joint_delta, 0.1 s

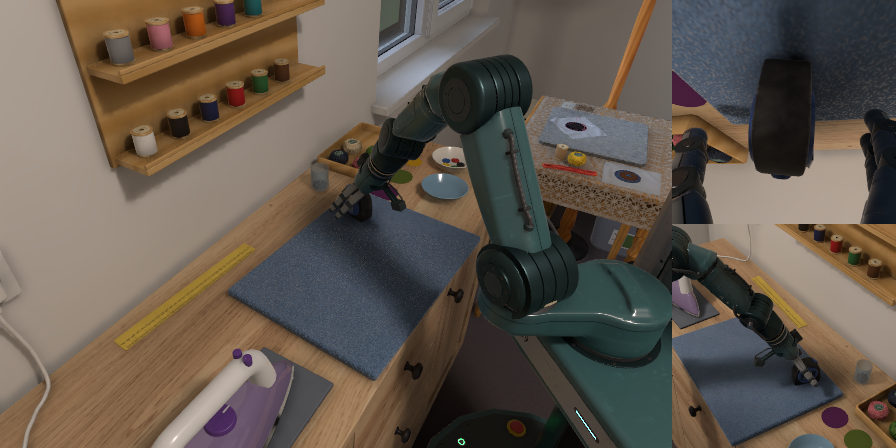R joints 14 65 28 110 24 10 -132, 300 -458 64, 18 -51 -84, 87 48 -10, 106, tips 0 -63 123, 10 61 123, -10 62 124. Torso joints 593. Camera 551 357 649, -19 -77 -61, -97 24 0

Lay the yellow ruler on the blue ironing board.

R500500498501498501502500t500501500i500499500m500499500
